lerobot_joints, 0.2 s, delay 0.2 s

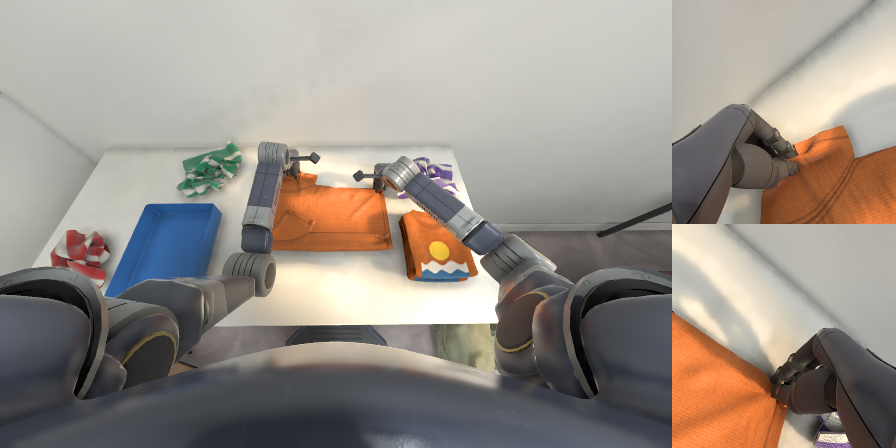R joints 38 46 -82 79 20 -59 45, 580 -146 22, 0 0 -100, 100 1 0, 0, tips 15 41 125, 22 53 126, 4 50 126, -13 47 122, -28 49 109. L joints -9 34 4 63 -6 -60 7, 639 145 25, 0 0 -100, -100 -1 0, 0, tips 15 -40 125, 21 -54 127, 2 -49 125, -13 -47 122, -27 -49 109. Torso joints 618. Base. Head 0 62. Camera 99 -1 660, 47 0 -88, 0 -100 0
{"right_j1.pos": 38.5, "right_j2.pos": 45.9, "right_j3.pos": -82.2, "right_j4.pos": 78.8, "right_j5.pos": 20.0, "right_j6.pos": -59.2, "right_j7.pos": 45.1, "right_grip.pos": 0, "right_thumb_x.pos": 15.2, "right_thumb_y.pos": 40.9, "right_thumb_z.pos": 124.8, "right_index_x.pos": 21.7, "right_index_y.pos": 52.7, "right_index_z.pos": 126.4, "right_middle_x.pos": 4.1, "right_middle_y.pos": 50.1, "right_middle_z.pos": 125.6, "right_ring_x.pos": -12.6, "right_ring_y.pos": 46.7, "right_ring_z.pos": 121.9, "right_little_x.pos": -27.8, "right_little_y.pos": 49.4, "right_little_z.pos": 109.2, "left_j1.pos": -8.8, "left_j2.pos": 33.8, "left_j3.pos": 4.0, "left_j4.pos": 63.1, "left_j5.pos": -6.2, "left_j6.pos": -59.8, "left_j7.pos": 6.6, "left_grip.pos": 0, "left_thumb_x.pos": 15.1, "left_thumb_y.pos": -40.3, "left_thumb_z.pos": 125.3, "left_index_x.pos": 21.4, "left_index_y.pos": -53.6, "left_index_z.pos": 126.5, "left_middle_x.pos": 1.8, "left_middle_y.pos": -48.9, "left_middle_z.pos": 125.2, "left_ring_x.pos": -12.7, "left_ring_y.pos": -47.0, "left_ring_z.pos": 121.6, "left_little_x.pos": -27.2, "left_little_y.pos": -48.6, "left_little_z.pos": 108.7, "t1.pos": 618.4, "forward.pos": 0.0, "left.pos": 0.0, "turn_left.pos": 0.0, "pan.pos": -0.1, "tilt.pos": 61.9}

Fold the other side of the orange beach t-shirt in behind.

{"right_j1.pos": 38.7, "right_j2.pos": 46.1, "right_j3.pos": -82.0, "right_j4.pos": 79.3, "right_j5.pos": 20.2, "right_j6.pos": -59.7, "right_j7.pos": 45.0, "right_grip.pos": 0, "right_thumb_x.pos": 20.8, "right_thumb_y.pos": 79.1, "right_thumb_z.pos": 102.7, "right_index_x.pos": 18.9, "right_index_y.pos": 28.0, "right_index_z.pos": 114.5, "right_middle_x.pos": 4.9, "right_middle_y.pos": 38.8, "right_middle_z.pos": 119.2, "right_ring_x.pos": -12.6, "right_ring_y.pos": 47.4, "right_ring_z.pos": 121.8, "right_little_x.pos": -27.7, "right_little_y.pos": 50.2, "right_little_z.pos": 109.2, "left_j1.pos": -7.5, "left_j2.pos": 34.3, "left_j3.pos": 4.4, "left_j4.pos": 65.4, "left_j5.pos": -5.2, "left_j6.pos": -62.5, "left_j7.pos": 4.4, "left_grip.pos": 0, "left_thumb_x.pos": 20.5, "left_thumb_y.pos": -80.3, "left_thumb_z.pos": 102.5, "left_index_x.pos": 18.8, "left_index_y.pos": -28.7, "left_index_z.pos": 114.2, "left_middle_x.pos": 4.8, "left_middle_y.pos": -39.1, "left_middle_z.pos": 119.9, "left_ring_x.pos": -12.7, "left_ring_y.pos": -47.8, "left_ring_z.pos": 121.6, "left_little_x.pos": -27.1, "left_little_y.pos": -49.1, "left_little_z.pos": 109.2, "t1.pos": 618.5, "forward.pos": 0.0, "left.pos": -0.1, "turn_left.pos": 0.0, "pan.pos": -0.1, "tilt.pos": 61.9}
